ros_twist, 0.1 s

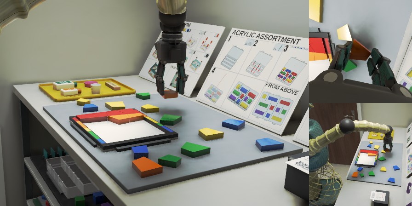R 850 -55 945, 2 0 -100, 88 -48 1, 51. Base. Camera -28 -915 1236, 66 70 -27, 73 -68 3

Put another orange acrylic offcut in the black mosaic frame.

twist: {linear: {x: -0.182, y: 0.016, z: 0.004}, angular: {x: 0.00, y: -0.02, z: 1.45}}
gripper: {position: 0.043}
cmd_vel: {linear: {x: 0.000, y: 0.000}, angular: {z: 0.00}}
